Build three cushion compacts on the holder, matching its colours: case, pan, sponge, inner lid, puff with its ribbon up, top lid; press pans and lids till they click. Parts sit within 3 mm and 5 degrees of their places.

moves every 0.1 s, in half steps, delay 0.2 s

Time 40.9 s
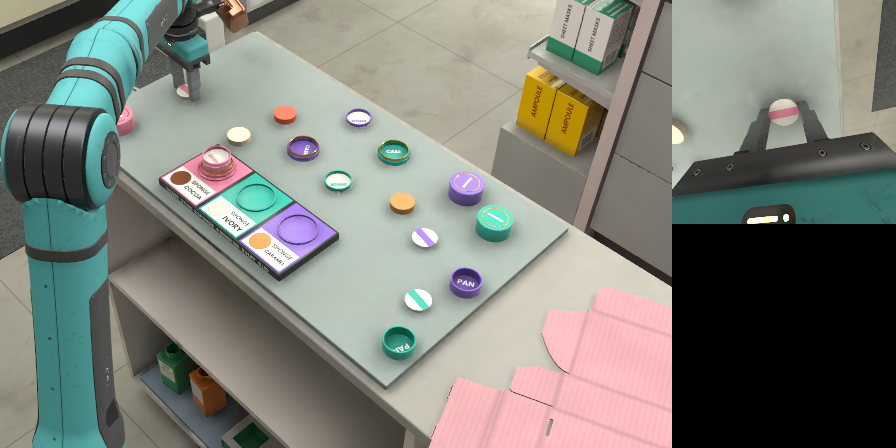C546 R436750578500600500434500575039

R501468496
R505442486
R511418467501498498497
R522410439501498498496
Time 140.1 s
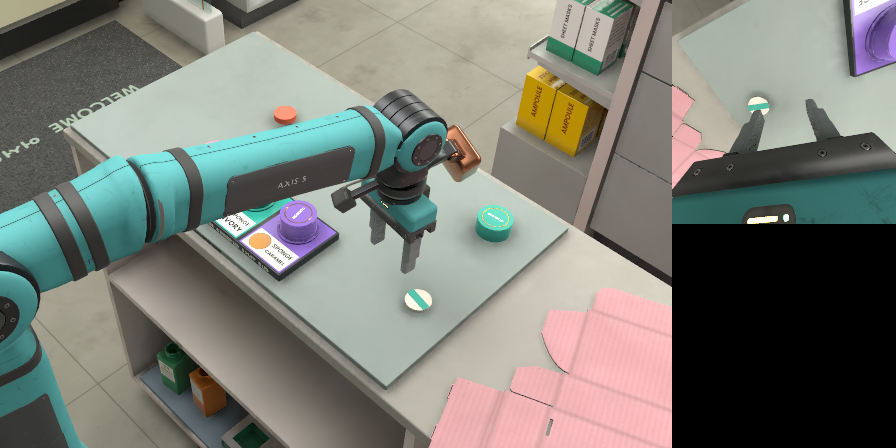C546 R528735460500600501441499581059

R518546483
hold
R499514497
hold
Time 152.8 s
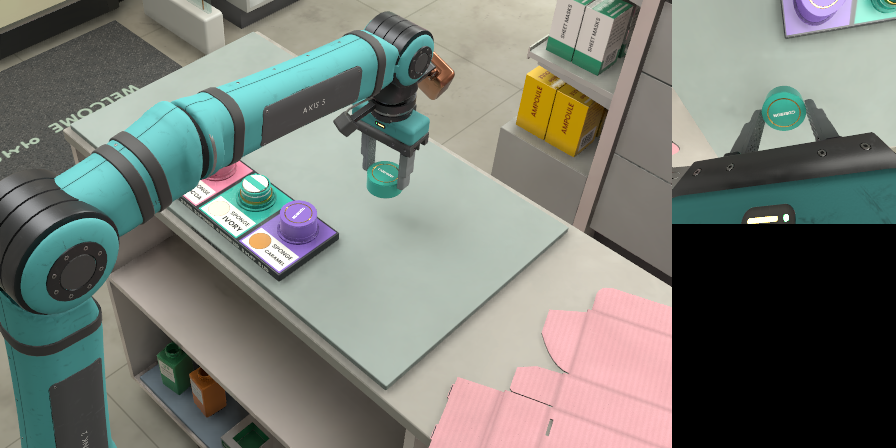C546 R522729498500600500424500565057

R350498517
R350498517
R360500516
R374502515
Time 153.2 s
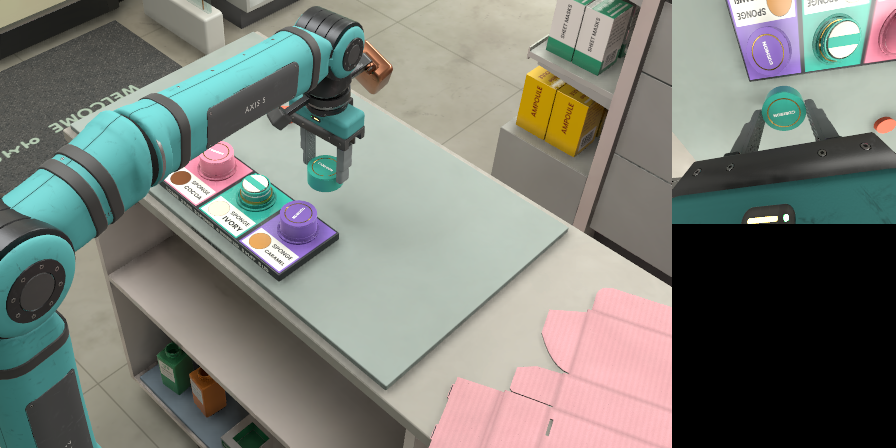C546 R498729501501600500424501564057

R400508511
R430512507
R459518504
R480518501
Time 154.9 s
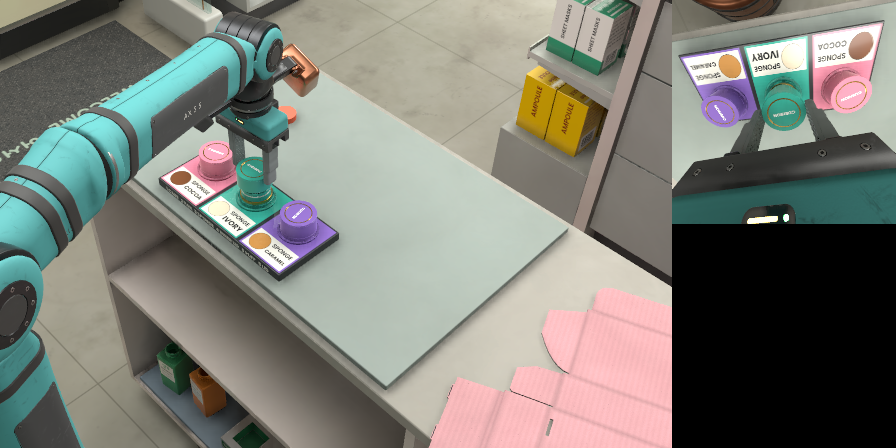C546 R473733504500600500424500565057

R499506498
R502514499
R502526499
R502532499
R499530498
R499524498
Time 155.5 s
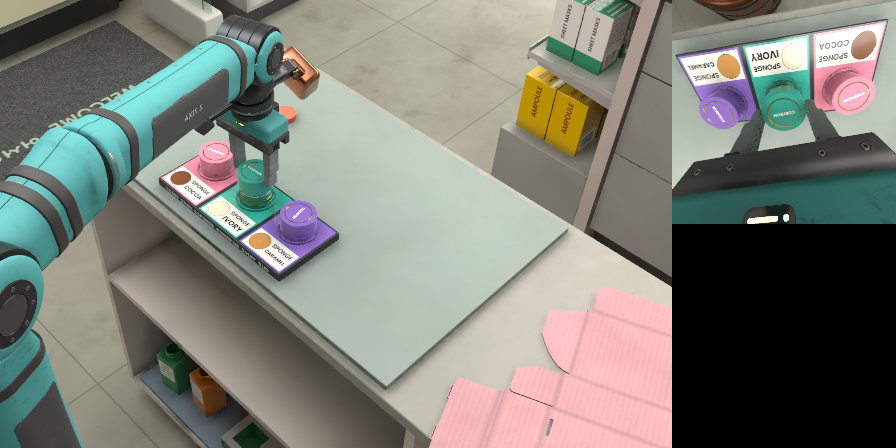C546 R473734504500600500424500565057

R499514498
R500508497500500500510
hold
hold
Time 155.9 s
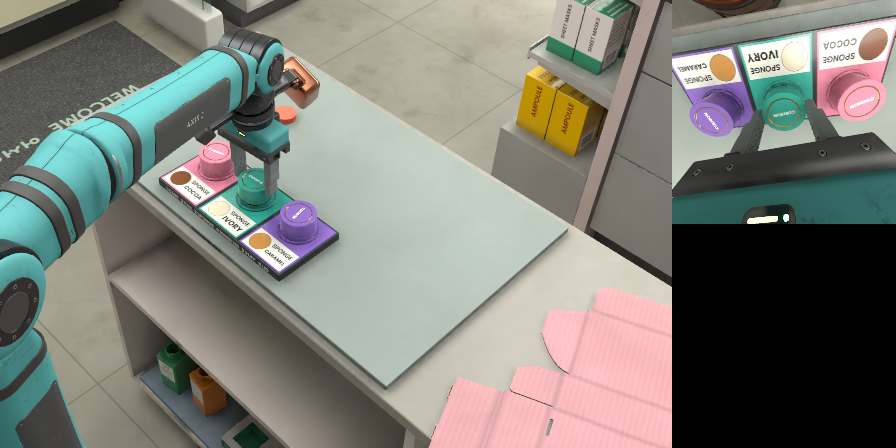C546 R473739504500600500424500565057

R499498498
R499496498
R499482498
R499470498
R497470497
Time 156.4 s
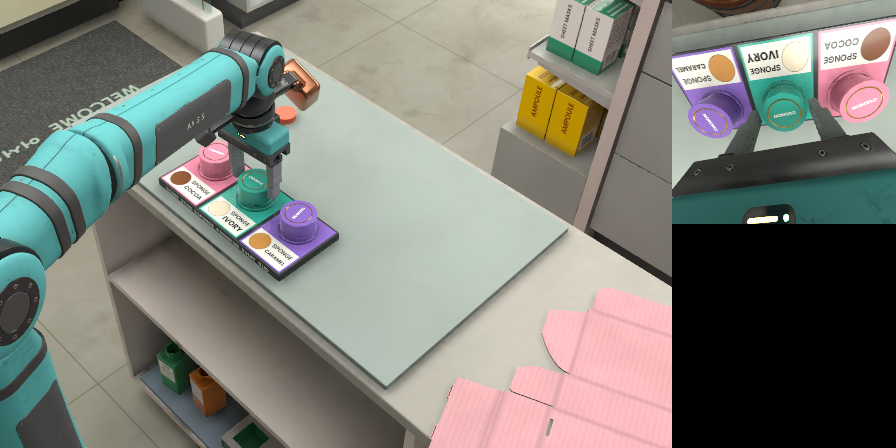C546 R473740504500600500424500565067

hold
hold
hold
R500496497500500500473
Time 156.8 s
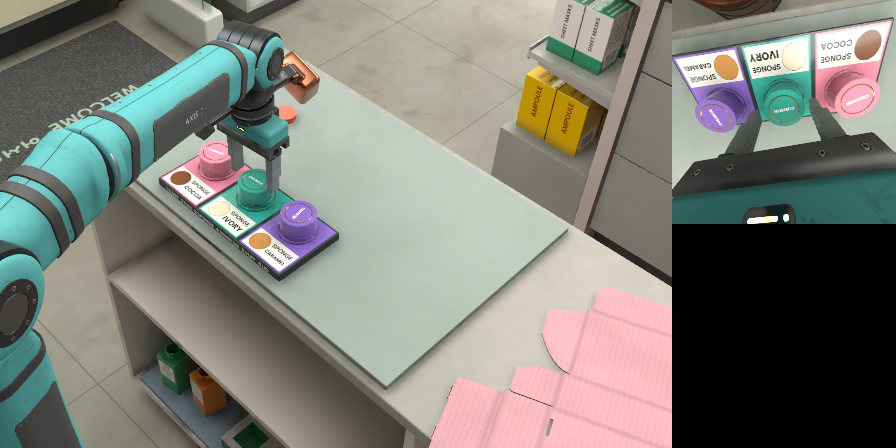C546 R473736504500600500424500565067

hold
hold
hold
R499500498
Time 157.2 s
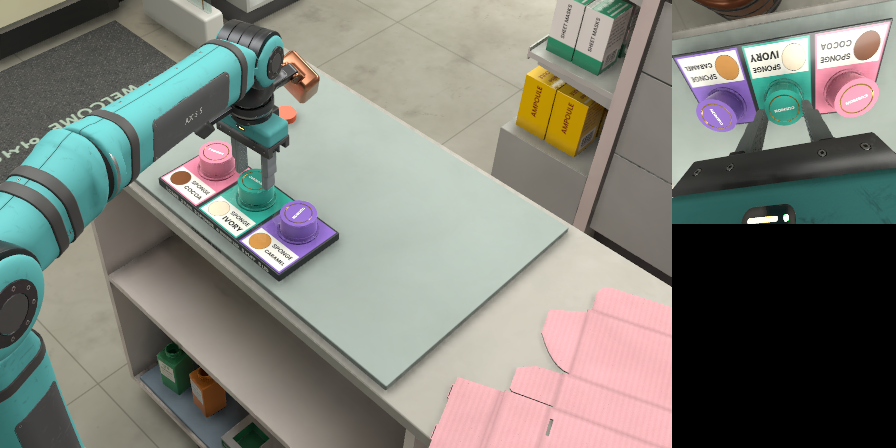C546 R473736504500600500424500565040

R499506498
R499514498
R499520498
R499524498
R499526498
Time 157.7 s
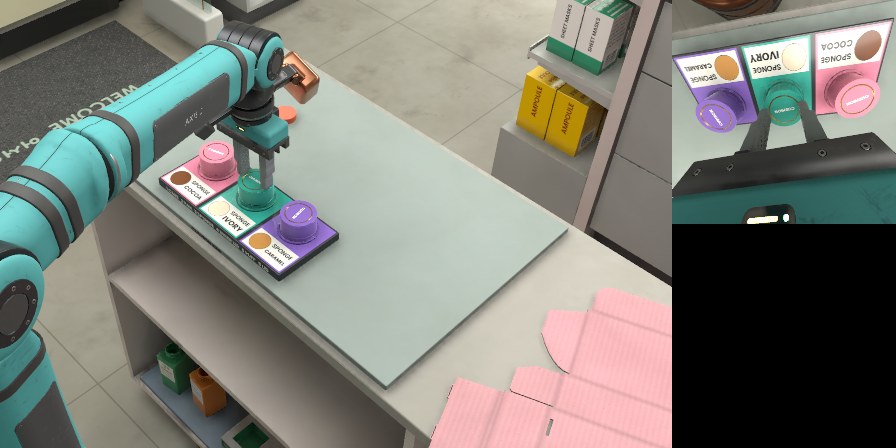C546 R473737504500600500424500565040

R499532498
R500532500500500500500
hold
hold
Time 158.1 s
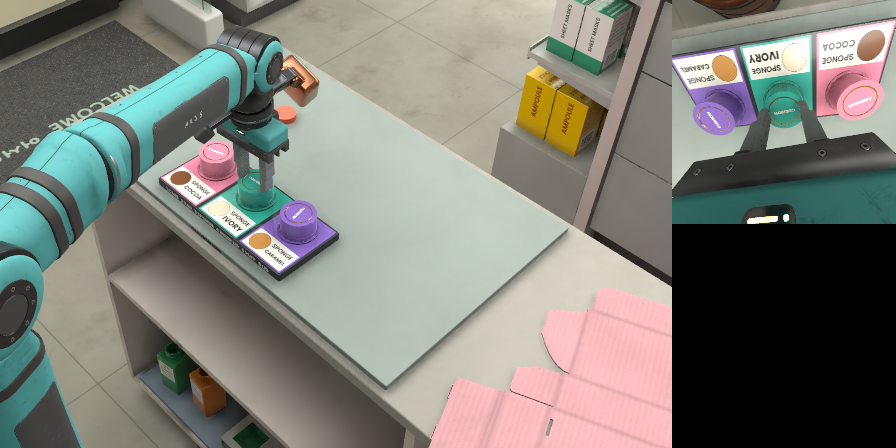C546 R473738504500600500424500565040

hold
R499506498
R499484498
R499460498
R497434497500500500540
R491408489502500499540
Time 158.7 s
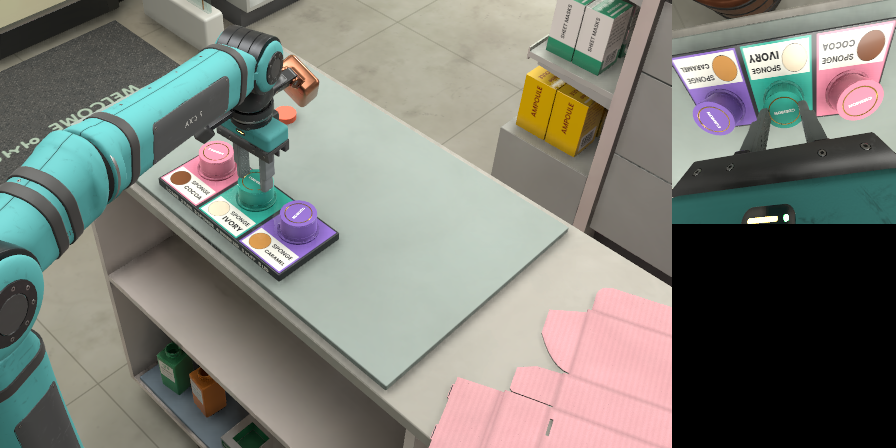C546 R473738504500600500424500565040

R486394483500500500540
R482394479500500500538
R478402477
R479426478
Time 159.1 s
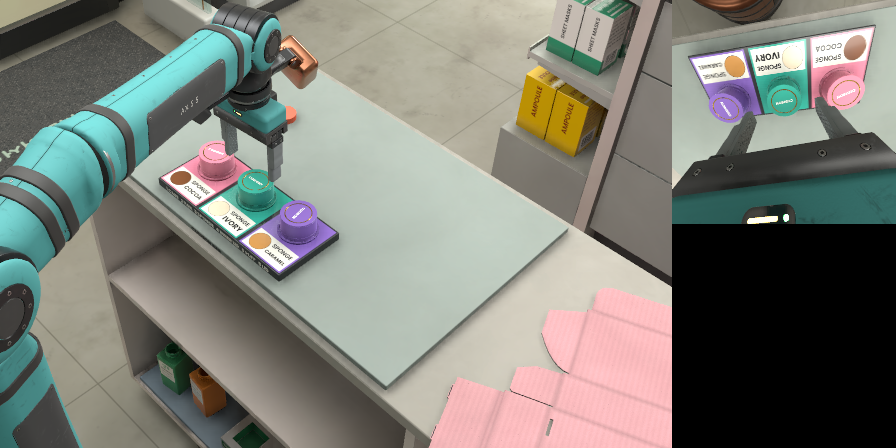C546 R472727503500600500424500565090

R482446481
R488468486
hold
hold
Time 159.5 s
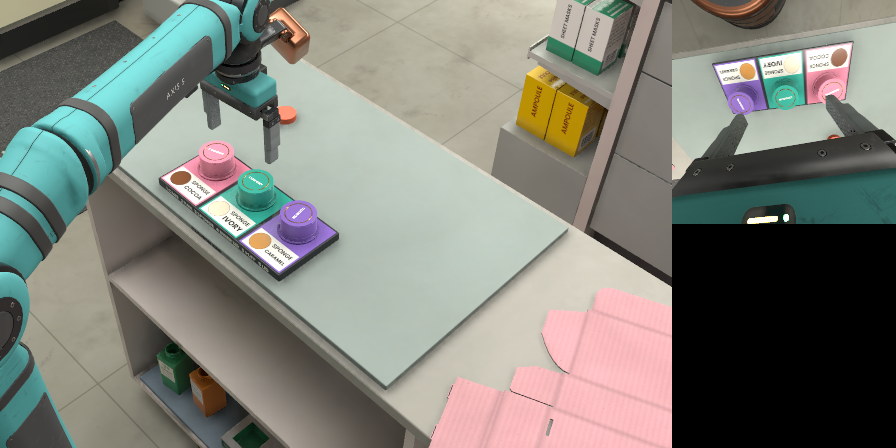C546 R469714500500600500424500565110

hold
hold
hold
hold
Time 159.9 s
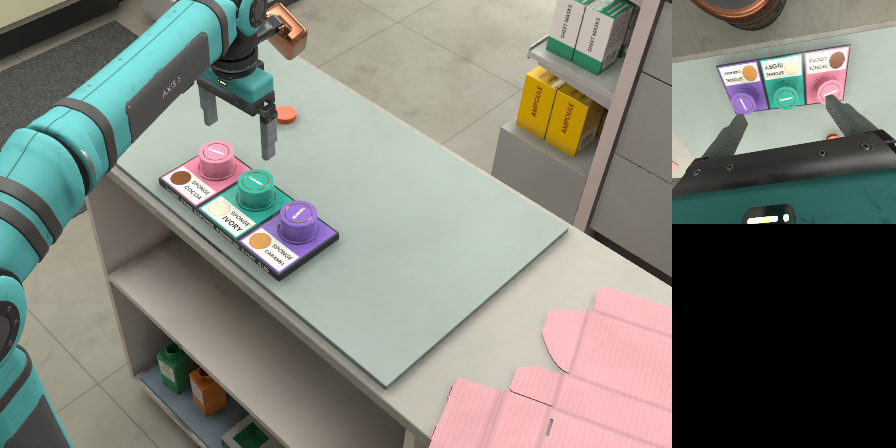C546 R468712499500600500424500565110

hold
hold
hold
hold
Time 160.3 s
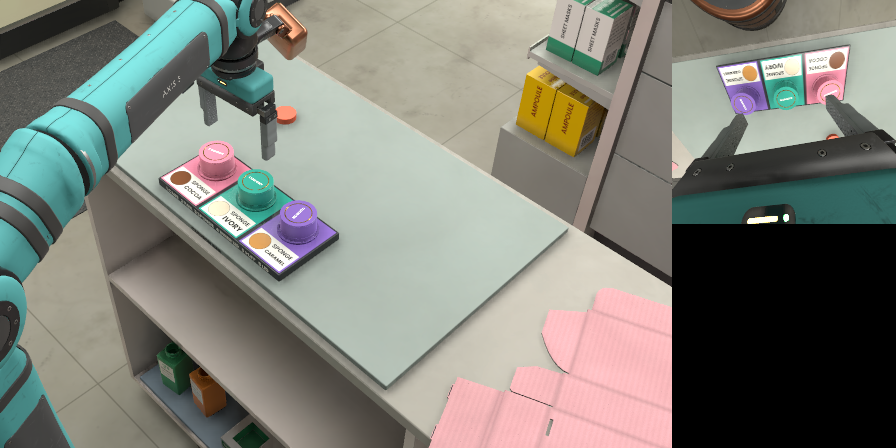C546 R468712499500600500424500565110

hold
hold
hold
hold
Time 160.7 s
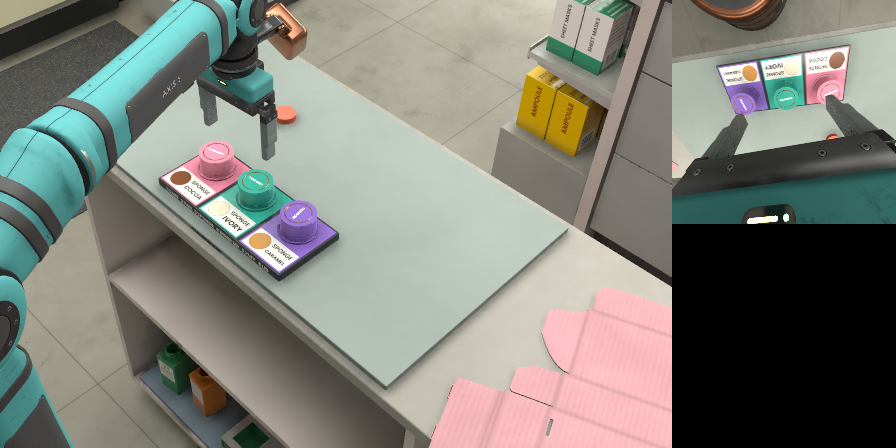C546 R468712499500600500424500565110

done
